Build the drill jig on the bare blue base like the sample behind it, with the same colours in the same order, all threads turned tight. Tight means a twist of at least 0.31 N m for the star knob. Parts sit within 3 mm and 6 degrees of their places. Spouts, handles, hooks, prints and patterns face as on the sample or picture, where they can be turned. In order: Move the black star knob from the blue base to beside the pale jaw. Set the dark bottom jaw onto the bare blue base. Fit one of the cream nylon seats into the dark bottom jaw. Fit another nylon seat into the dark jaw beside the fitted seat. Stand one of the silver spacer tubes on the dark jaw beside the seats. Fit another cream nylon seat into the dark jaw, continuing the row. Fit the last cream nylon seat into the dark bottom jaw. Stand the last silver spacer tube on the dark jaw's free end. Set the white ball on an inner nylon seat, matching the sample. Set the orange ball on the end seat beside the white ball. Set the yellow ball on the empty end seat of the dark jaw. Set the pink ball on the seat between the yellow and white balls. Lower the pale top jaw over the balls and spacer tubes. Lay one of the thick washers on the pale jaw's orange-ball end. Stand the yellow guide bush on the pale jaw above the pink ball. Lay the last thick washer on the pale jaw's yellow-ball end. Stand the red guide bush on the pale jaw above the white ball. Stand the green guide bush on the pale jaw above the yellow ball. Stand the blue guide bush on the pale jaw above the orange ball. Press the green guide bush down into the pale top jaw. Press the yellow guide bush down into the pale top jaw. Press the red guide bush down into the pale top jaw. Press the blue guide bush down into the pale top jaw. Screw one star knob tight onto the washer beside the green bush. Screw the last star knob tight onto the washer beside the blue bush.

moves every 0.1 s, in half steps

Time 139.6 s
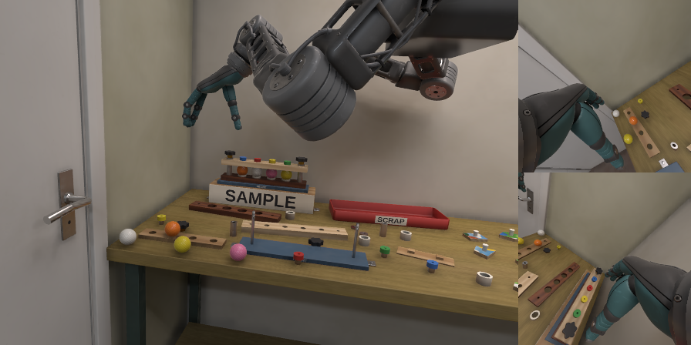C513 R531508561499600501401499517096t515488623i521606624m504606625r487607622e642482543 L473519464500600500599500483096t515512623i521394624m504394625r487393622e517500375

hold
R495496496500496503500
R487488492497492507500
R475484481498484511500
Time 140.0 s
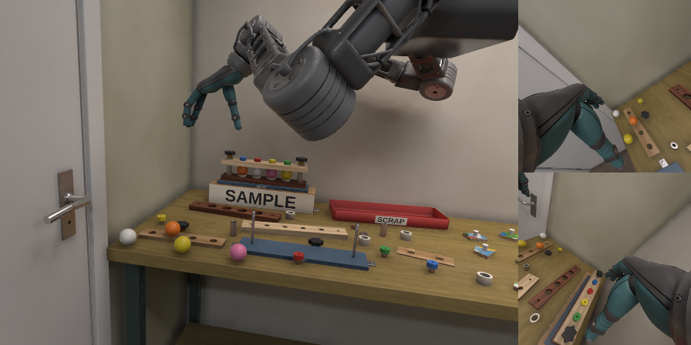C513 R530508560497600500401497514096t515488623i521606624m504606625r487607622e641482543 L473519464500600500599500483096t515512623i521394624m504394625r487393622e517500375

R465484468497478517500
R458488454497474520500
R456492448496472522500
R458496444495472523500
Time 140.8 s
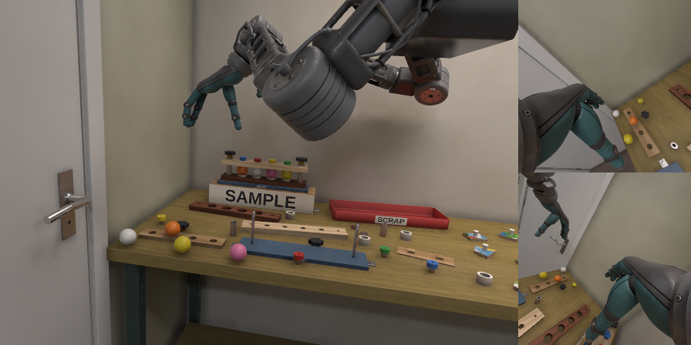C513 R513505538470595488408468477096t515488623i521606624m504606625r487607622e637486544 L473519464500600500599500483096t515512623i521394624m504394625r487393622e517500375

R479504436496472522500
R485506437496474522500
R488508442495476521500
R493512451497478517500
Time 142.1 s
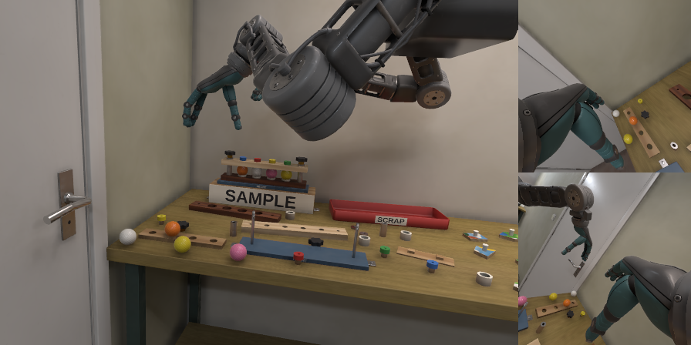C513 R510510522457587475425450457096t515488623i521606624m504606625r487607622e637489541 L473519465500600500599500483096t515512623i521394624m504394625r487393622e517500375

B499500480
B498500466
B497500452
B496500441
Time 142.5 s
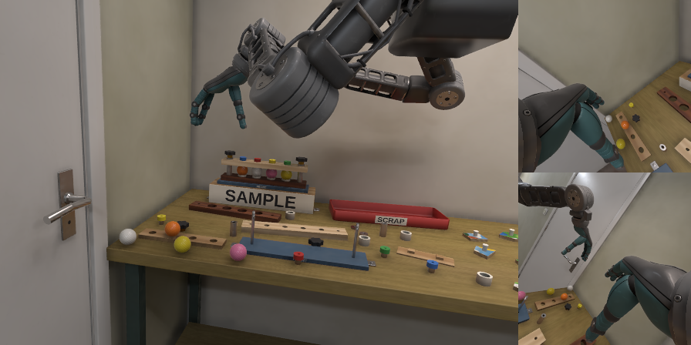C513 R519510529454587480421450465096t515488623i521606624m504606625r487607622e645489537 L476519476500600500596500473096t515512623i521394624m504394625r487393622e512500381

B495500431
B495499424
B494499419
B494499417
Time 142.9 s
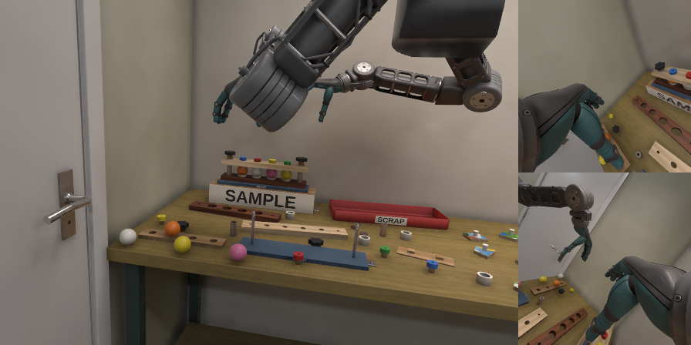C513 R538510540451587488416450480096t515488623i521606624m504606625r487607622e665489522 L487519495500600500590500456096t515512623i521394624m504394625r487393622e503500397

B494498418
B495498421
B496498427
B496498436
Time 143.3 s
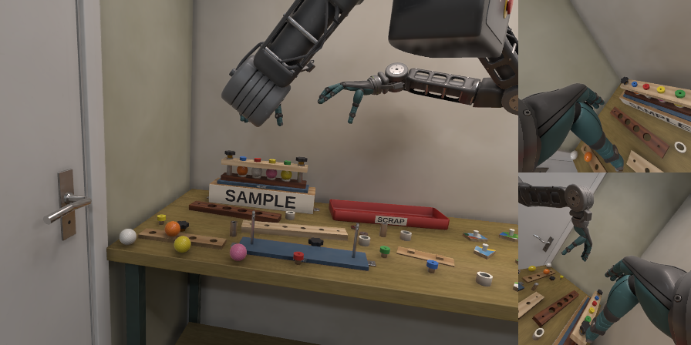C513 R566510548450587500413450501096t515488623i521606624m504606625r487607622e684489503 L505520518500600499577499436096t515512623i521394624m504394625r487393622e498500417

B497498447
B498499459
B499499472
B499500486
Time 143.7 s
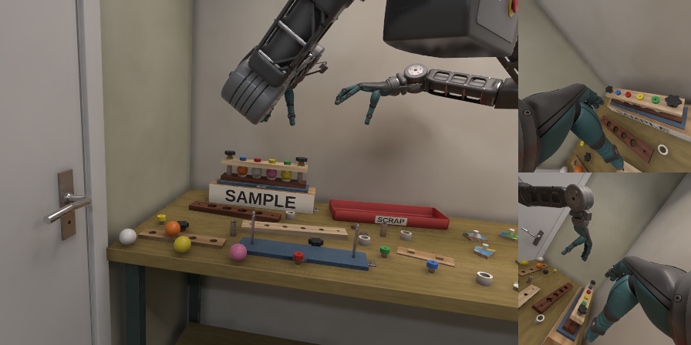C513 R578510550450587506414450510096t515488623i521606624m504606625r487607622e692489491 L515519527500600500569500428096t515512623i521394624m504394625r487393622e497500428

hold
hold
hold
hold
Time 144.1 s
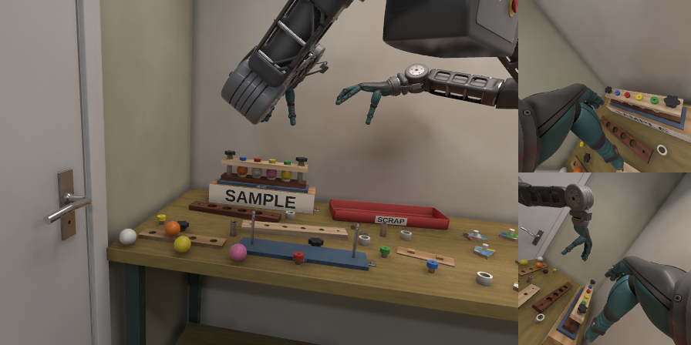C513 R578510550450587506414450510096t515488623i521606624m504606625r487607622e692489491 L515519527500600500569500428096t515512623i521394624m504394625r487393622e497500429

hold
R500502500 L500502500
R500512500e500512500 L500512500e500512500
R500530500e500530500 L500530500e500530500
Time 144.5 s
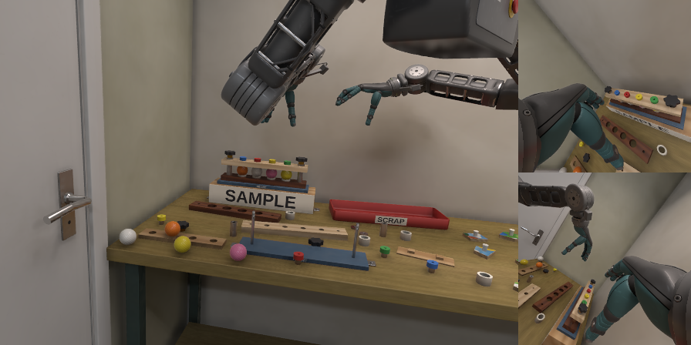C513 R578511550450587506414450510096t515488623i521606624m504606625r487607622e692489490 L515521527500600500569500428096t515512623i521394624m504394625r487393622e497501428

R500548500e500544500 L500548500e500544500
R500556500e499548498 L500556500e502550496
R500554500e499548498 L500554500e502548496
R500548500e499546498 L500550500e500546497
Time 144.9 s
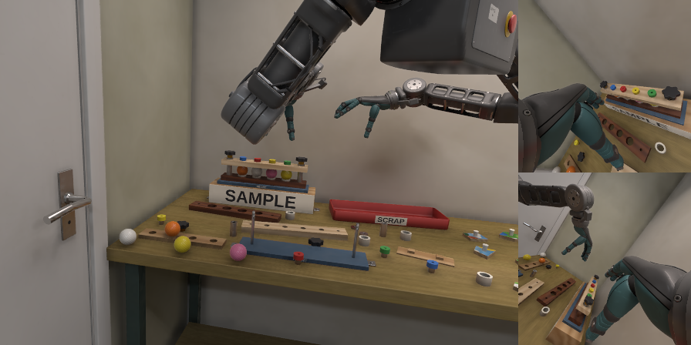C513 R578522550450587506414450510096t515488623i521606624m504606625r487607622e692498490 L515532526500600500569500428096t515512623i521394624m504394625r487393622e497510428

R500544500e500544500 L500542500e498544501
R500544500e500544500 L500542500e498544501
R500540500e501544502 L500540500e498544501
R500530500e502542503 L500532500e498542504
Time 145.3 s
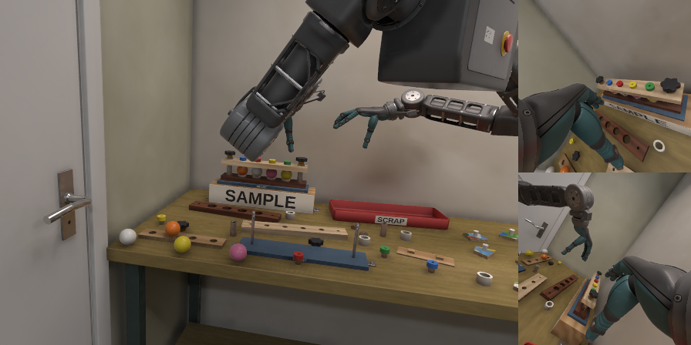C513 R578531550450587506414450510096t515488623i521606624m504606625r487607622e692507490 L515540526500600500569500428096t515512623i521394624m504394625r487393622e497519428

hold
hold
hold
hold
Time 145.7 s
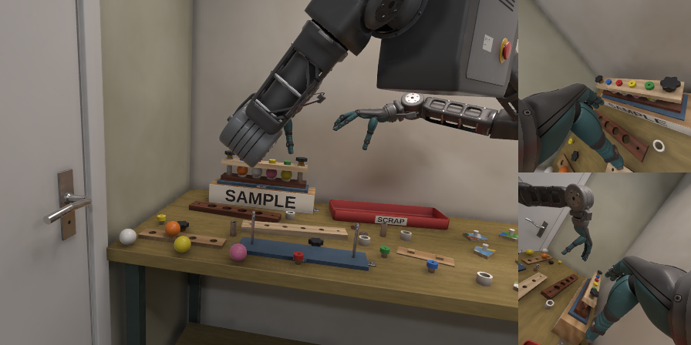C513 R578531550450587506414450510096t515488623i521606624m504606625r487607622e692510491 L515541527500600500569500428096t515512623i521394624m504394625r487393622e497522429

hold
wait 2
Li501500500r500511501
Li502500500m501500500r500542494
Li502500500m502500500r502563467
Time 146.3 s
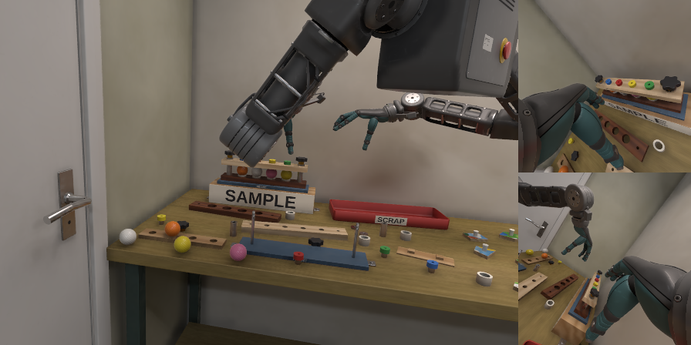C513 R578531550450587506414450510096t515488623i521606624m504606625r487607622e692510491 L515541526500600500569500428096t515512623i522395624m504394625r487411622e497522429

Lr503550448
Lr502522457
Lr501502478
Lr500500492
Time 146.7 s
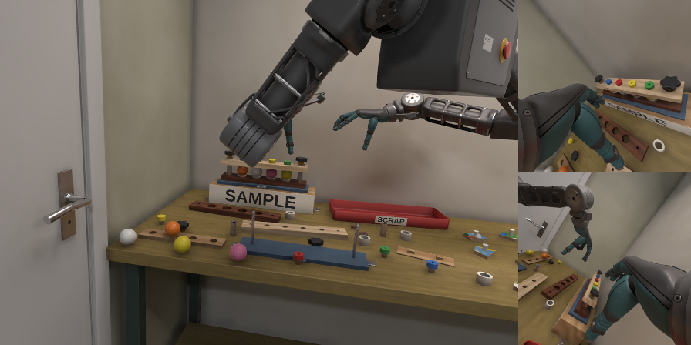C513 R578531550450587506414450510096t515488623i521606624m504606625r487607622e692510491 L515541526500600500569500428096t515512623i523394624m506394625r490460569e497522428

Lt500499500i500501500m500501500r500500496
L507494493t500488501i500515501m500512500r500500498
L519482482500498500500
L538480461t500486501i501513500m500512500
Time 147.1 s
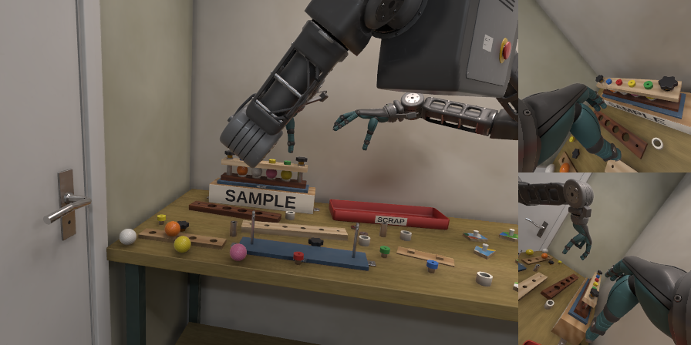C513 R578531550450587506414450510096t515488623i521606624m504606625r487607622e692510491 L517539524500600500570500428079t515501624i523409625m506405625r490460566e497522428

L554484442500498500500t500488500i501511500m500512500
L563496423500496500500t500487500i500511500m500512500
L565502412t500490500i500505500m500511500e513520459
L562512407499496498500t500496500i500504500m501505500e511518450
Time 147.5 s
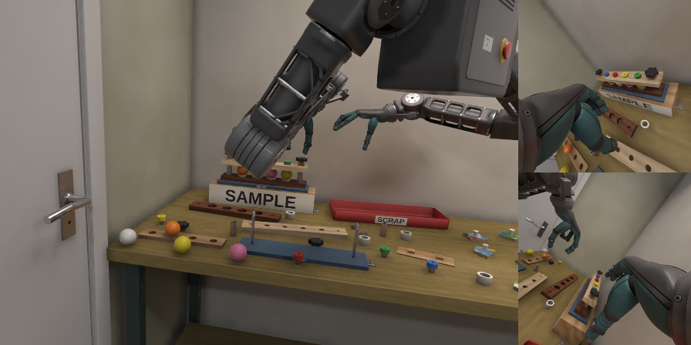C513 R579532550450587506414450510096t515488623i521606624m504606625r487607622e692510491 L530538509500600500571500430053t515487624i524419625m506419625r490460566e500526422

L554520406499496498500t500502500i500501500m501500500e510516441
L546534406499494498500t501490499i499507500m500505499r500500499e510514431
L539546406t500499500i500501500m500501500r500499500e505510423
L531560412498496501500t501485498i499507499m500508498r500500499
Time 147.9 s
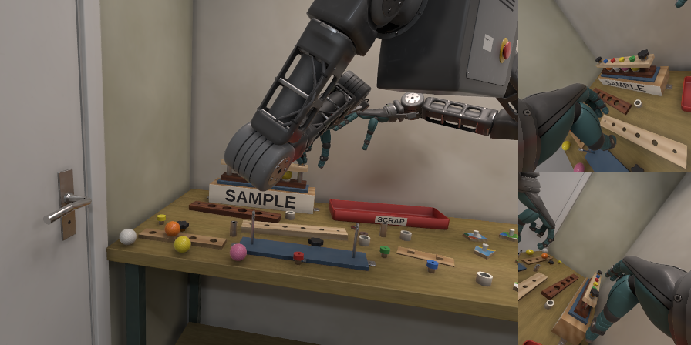C513 R579532550450587506414450510096t515488623i521606624m504606625r487607622e692510491 L538546490500600500573500432046t516483624i523423625m506422625r490459566e501528409

L525572421500496500500t499503500i500498500m500499500r500500501
L518586436500496500500
L513596449499496498500e498490435
L509598464e499492454
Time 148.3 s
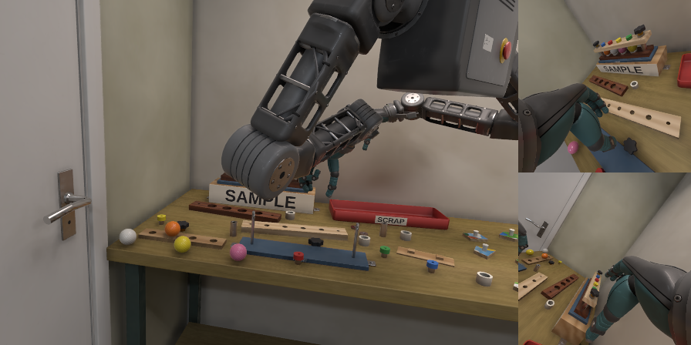C513 R578531550450587506414450510096t515488623i521606624m504606625r487607622e692510491 L542561479500600500575500434048t515484624i523422625m506421625r490460566e502528393

L505592477500496500500e504496468
L502580486e508500480
L501566494e506500488
L499550498500498500500e507502495
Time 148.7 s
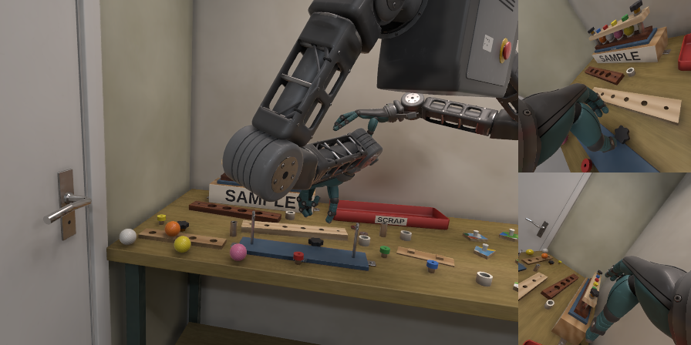C513 R578531550450587506414450510096t515488623i521606624m504606625r487607622e692510491 L542579476500600500576500435049t515485624i523422625m506421625r490460566e503527388

L500534500
L500522500
L500512500
L500506500
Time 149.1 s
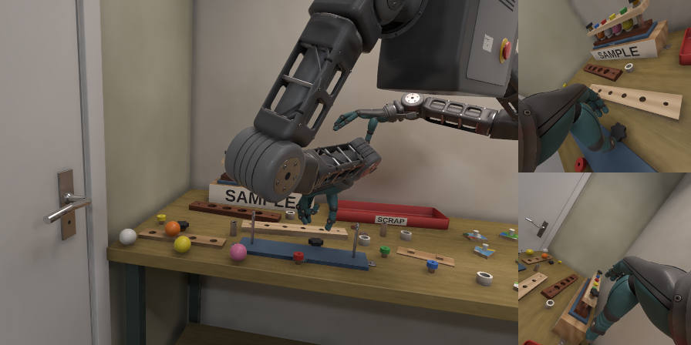C513 R578531550450587506414450510096t515488623i521606624m504606625r487607622e692510491 L542583475500600500577500436049t515485624i523422625m506421625r490460566e504528388

hold
hold
L500502500
L500514500500496500500
L501528502500490500500
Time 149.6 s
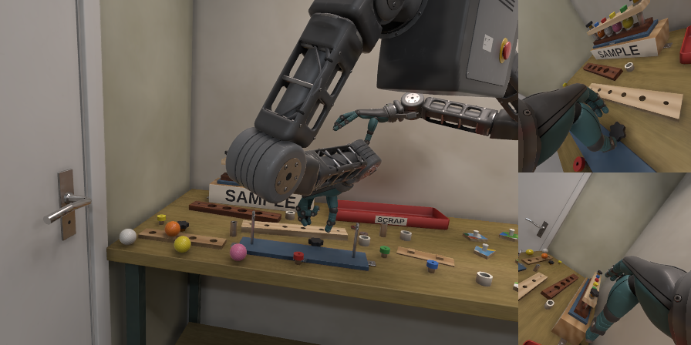C513 R578531550450587506414450510096t515488623i521606624m504606625r487607622e692510491 L542585475500600500578500437049t515485624i523422625m506421625r490460566e504528388

L503538500500488500500
L503542500502492499500t500495500i500505500m500504500
L500538500
L500528500t500495500i500505500m500504500
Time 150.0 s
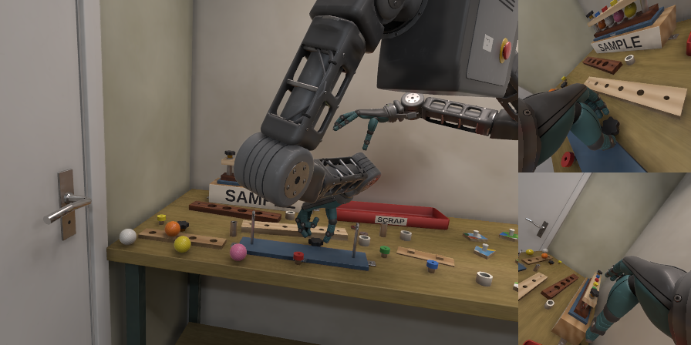C513 R578531550450587506414450510096t515488623i521606624m504606625r487607622e692510491 L542592476500600500581500441041t515481624i523426625m506425625r490460566e507530388

L500516500t500496500i500505500m500504500
Lt500496500i500505500m500504500
Li500505500m500504500
L500500500t501500500i500505500m500504500
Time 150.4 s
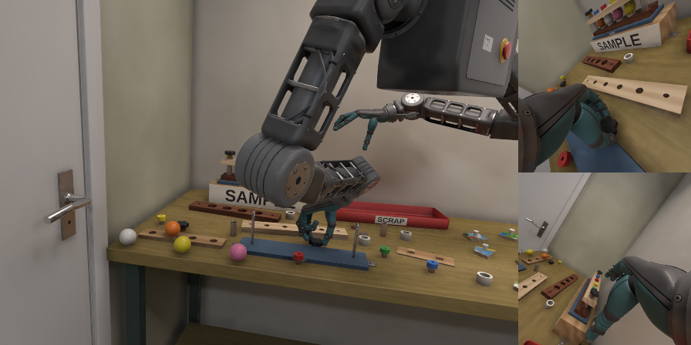C513 R578531550450587506414450510096t515488623i521606624m504606625r487607622e692510491 L543594476500600501581500441034t515478624i523430626m506429625r490460566e508530388

Lt500501500i501500500m500504500
Lm500504500
Lm500501500
Lt501489498i499507499m500503499r500500499
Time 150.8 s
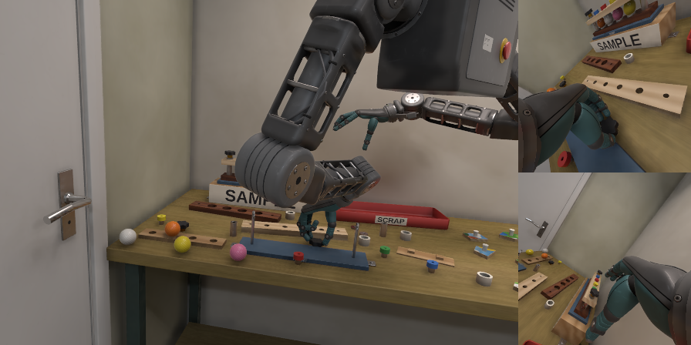C513 R578531550450587506414450510096t515488623i521606624m504606625r487607622e692510491 L543594476500600500581500441034t515480624i524431626m506432625r490460566e508530388

Lt502480495i498512497m500507497r500500497
Lt502473493i498514496m499511496
Lt502475493r500500497
Lt501488497i499507498m500505498r500500499
L500502500t500501500i500499500m501500500r500500502
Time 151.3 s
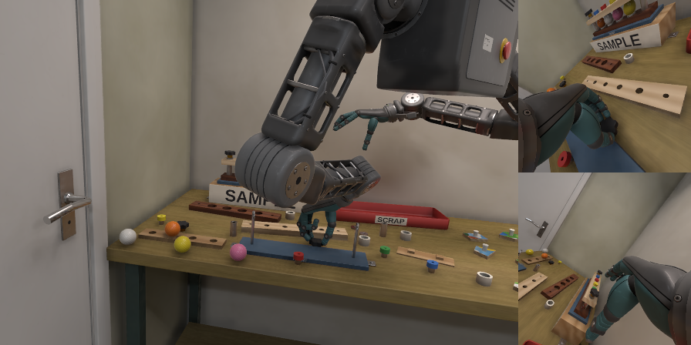C513 R578531550450587506414450510096t515488623i521606624m504606625r487607622e692510491 L543594476500600501581500441030t514477624i524433625m506432625r490460563e508530388

Lt500503500i500497500m501497500e495500506
Lt500503500i500496500m500496500
hold
Li500496500m500497500
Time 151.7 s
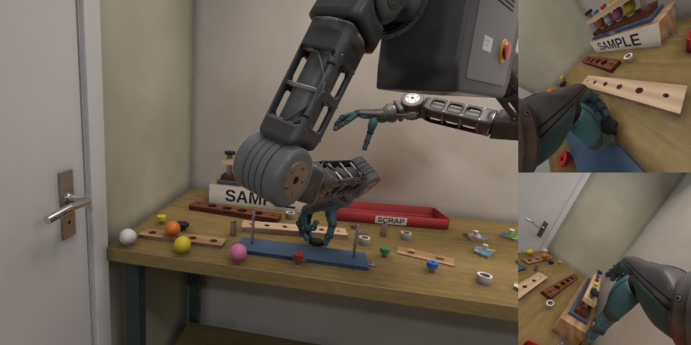C513 R578531550450587506414450510096t515488623i521606624m504606625r487607622e692511491 L543594476500600500581500441037t514481624i524429625m507428625r490460565e507530389

Lt501499500
hold
Lr500500501
L500504500
L500506500t500496501i500505500m500504501
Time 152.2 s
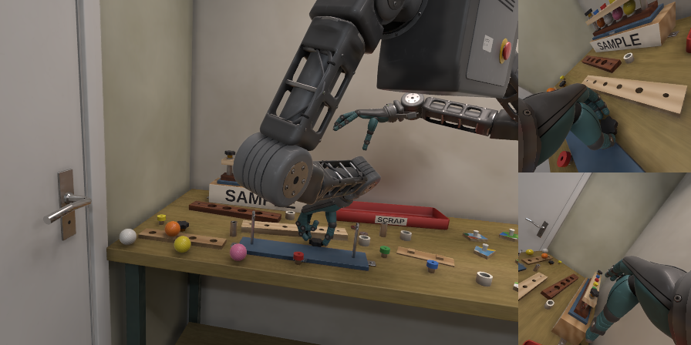C513 R578531550450587506414450510096t515488623i521606624m504606625r487607622e692511491 L543594476500600500581500441039t515480624i524426625m507427625r490460566e507530389

hold
Lt500496500i500505500m500505500
Lt500499500i500501500m500501500
Lt501489498i499505499m499505498r500500499
Lt502479494i499509497m499509496r500500497
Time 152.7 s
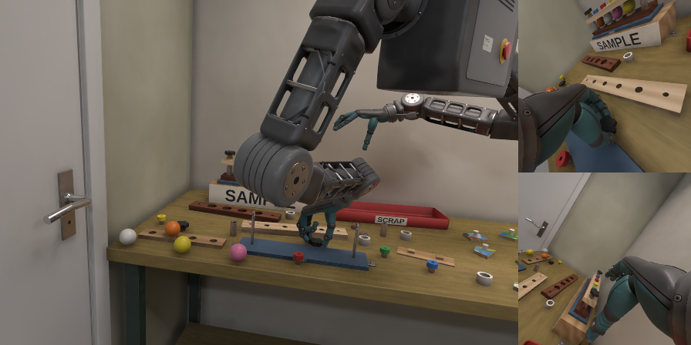C513 R578531550450587506414450510096t515488623i521606624m504606625r487607622e692511491 L543595476500600501581500441032t515477625i524430626m507430626r490460566e507530389

Lt502473491i498513496m499512495
Lt502474492r500500497
Li499513497m500513496r500500497
hold
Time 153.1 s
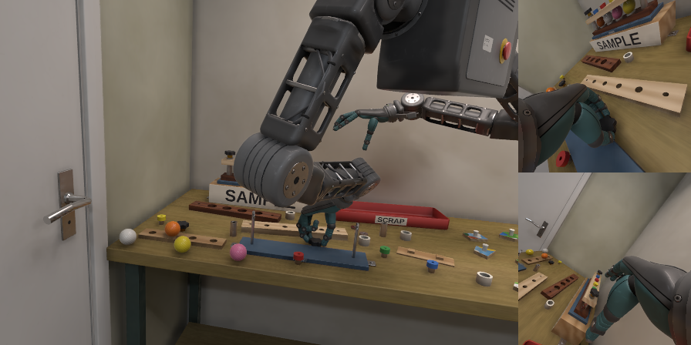C513 R578531550450587506414450510096t515488623i521606624m504606625r487607622e692511491 L543595476500600500581500441030t515476624i524431625m506431625r490459561e507530389

Lr500500497
hold
L500502500r500499497
hold
hold
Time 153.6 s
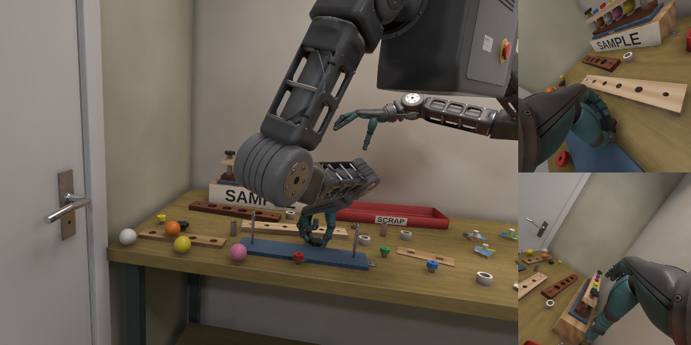C513 R578531550450587506414450510096t515488623i521606624m504606625r487607622e692511491 L543595476500600501581500441030t515476624i524431625m507431625r490459558e507530389

L499482506r500499498
L502466516498504501500
L503462547500512500500
L507472576500520500500
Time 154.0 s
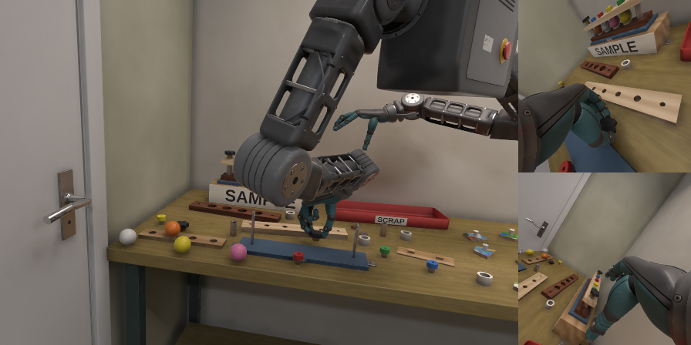C513 R578532550450587506414450510096t515488623i521606624m504606625r487607622e692511491 L543589481500600500578500437030t515476624i524431625m507431625r490458556e507530391

L506484599500524500500e497506576
L510490608500526500500e498504584
L510496611500528500500e502502587
L510500608500528500500e506500584
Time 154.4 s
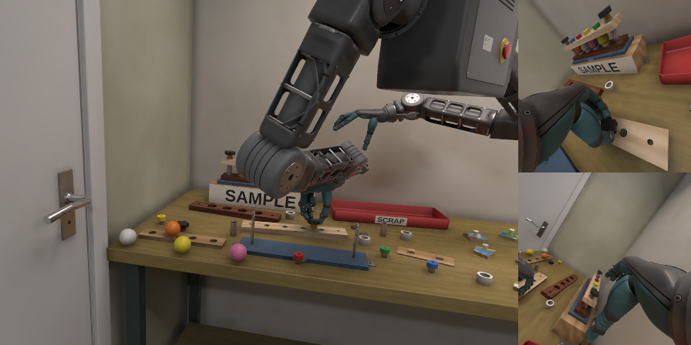C513 R578532550450587506414450510096t515488623i521606624m504606625r487607622e692510491 L545588502500600500565500424027t516474624i524434625m507430626r490458556e507531407

L507504600500524500500e505496577
L506506589500522500500t501476492i498510497m499516494r500499500
L505512570500518500500
L504518551501514502500
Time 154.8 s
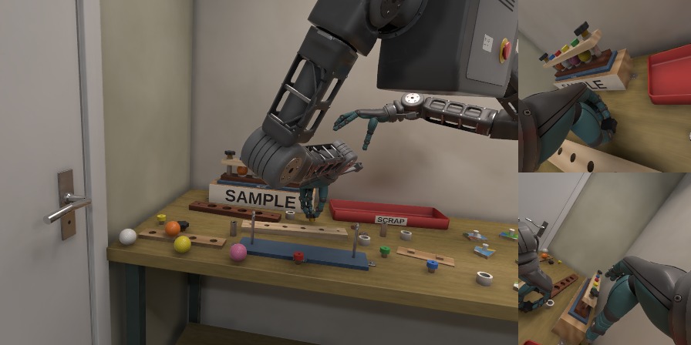C513 R578531550450587506414450510096t515488623i521606624m504606625r487607622e692510491 L546589519500600499553499415025t514472623i523433625m506431626r490457556e508530421

L501522529501508502500
L503522510
L500516500502502499500t504478493i499512497m499516494
L500510497
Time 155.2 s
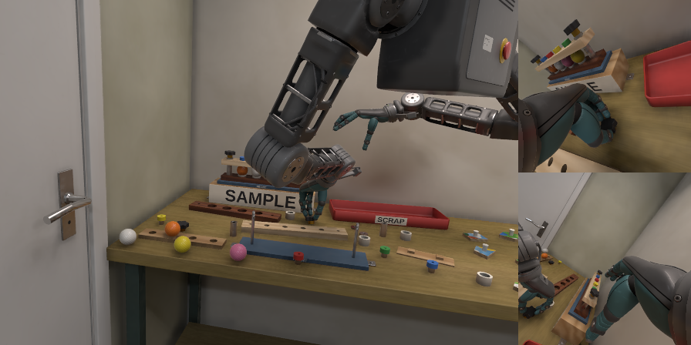C513 R578531550450587506414450510096t515488623i521606624m504606625r487607622e692510491 L546592522500600500551500414025t514472623i523433625m506431626r490457556e510530424

L499506498
hold
hold
L498494497501500502500
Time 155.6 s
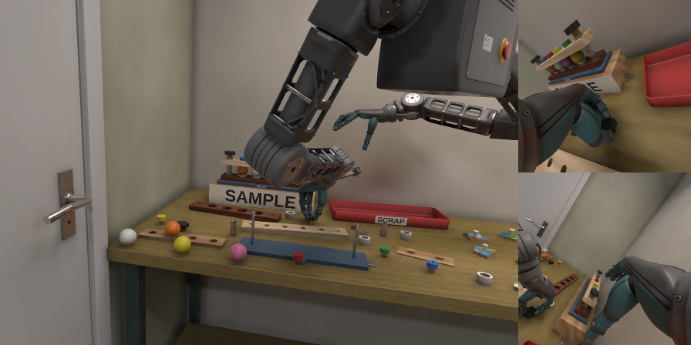C513 R578532550450587506414450510096t515488623i521606624m504606625r487607622e692510491 L546592522500600500551500414024t514472624i524434625m506431626r490457556e510530424

L499482496508500504500
L498478494517500510500
L499482488525500514500e492502474
L497492485528500515500e492502471
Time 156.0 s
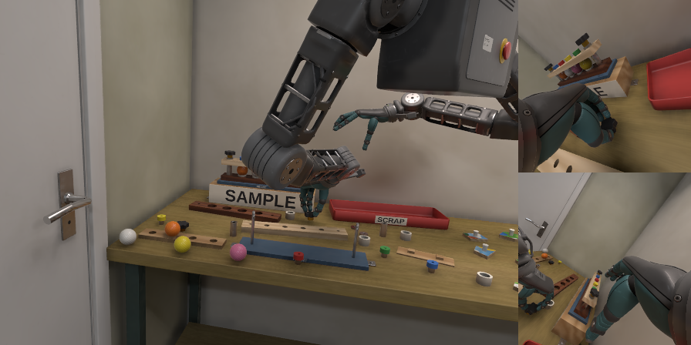C513 R579531550450587506414450510096t515488623i521606624m504606625r487607622e692510491 L546589521492599513550515415024t515472624i524434625m506431626r490457556e509531420

L494496485528500515500e494502470
L495502489524500513500e500504476
L498506494520500511500e503504483
L502512496513500505500
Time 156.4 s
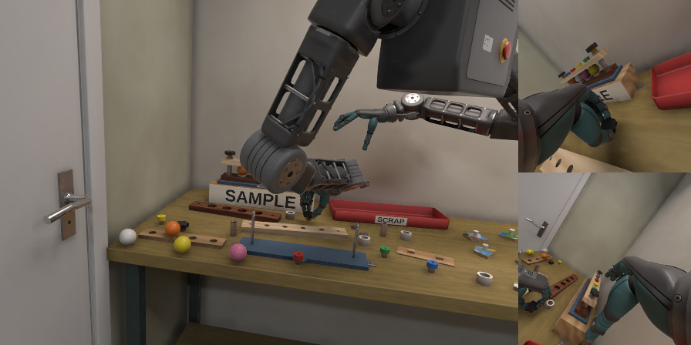C513 R578532550450587506414450510096t515488623i521606624m504606625r487607622e692510491 L544589519484595528548532418024t515472624i524434625m506431626r490457556e508531416

L500516497507500503500
L499514498
L500510500
hold
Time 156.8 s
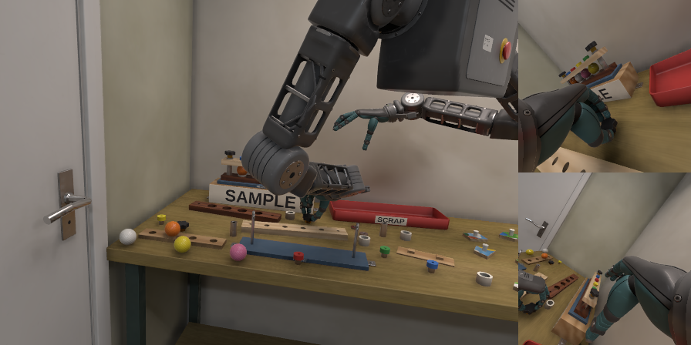C513 R578531550450587506414450510096t515488623i521606624m504606625r487607622e692510491 L544592519483594529548534419024t515472624i524434625m506431626r490457556e509532415

hold
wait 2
L498502501
L498506501
L500508500i498512496m500516493
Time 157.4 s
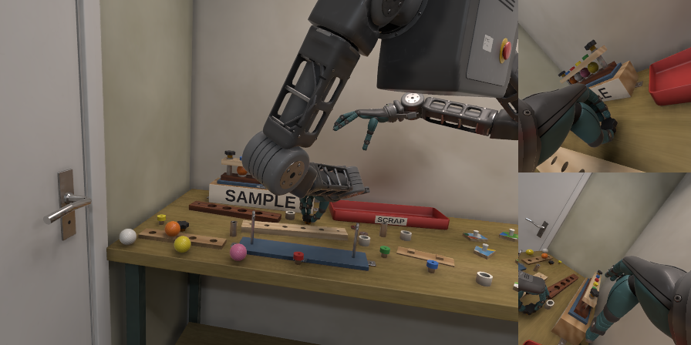C513 R578531550450587506414450510096t515488623i521606624m504606625r487607622e692510491 L544593519483594529548533419024t515472624i524434625m506431626r490457556e509532415

L502508499
L503508500
L500500500
hold
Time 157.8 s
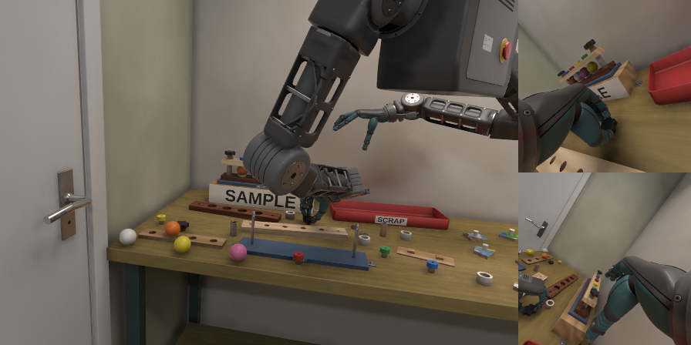C513 R578531550450587506414450510096t515488623i521606624m504606625r487607622e692510491 L544593519483594529548533419025t515472624i524434625m506431626r490457556e510532415

hold
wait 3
Lt502479494
Lt501490498i499506499m500508497
Lt500501500i500499500m500499500
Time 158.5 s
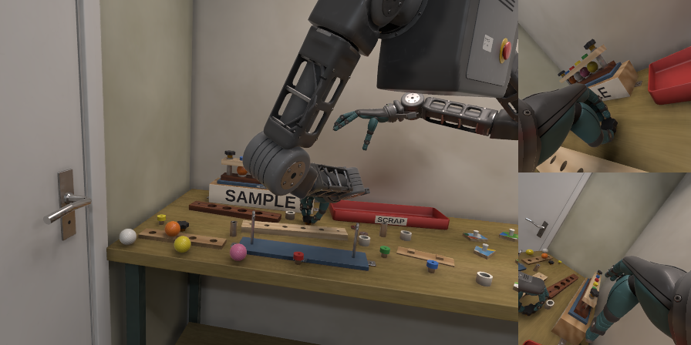C513 R578531550450587506414450510096t515488623i521606624m504606625r487607622e692510491 L544593519483594529548533419025t515473624i523434626m506431626r490457556e510532415

Lt500502500i500497500m500497500
Lt500504500i500495500m500495500
Lt500512500i500488500m500490499r500501503
Li500490500r500501505
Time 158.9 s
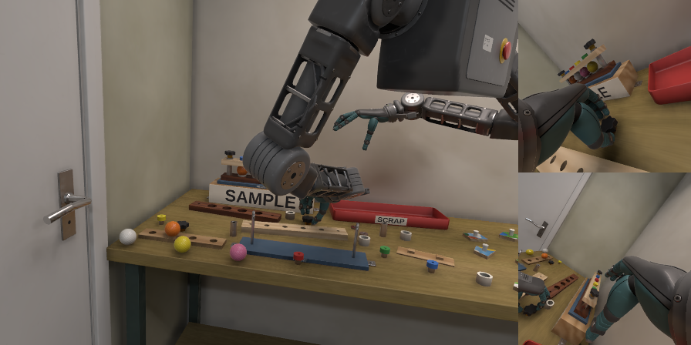C513 R578531550450587506414450510096t515488623i521606624m504606625r487607622e692510491 L544593519483594529548533419042t515480624i523425626m506423626r490457558e510532415

Lm500495500r500501505
Lm500499500r500501505
Lr500501505
Lr500501504
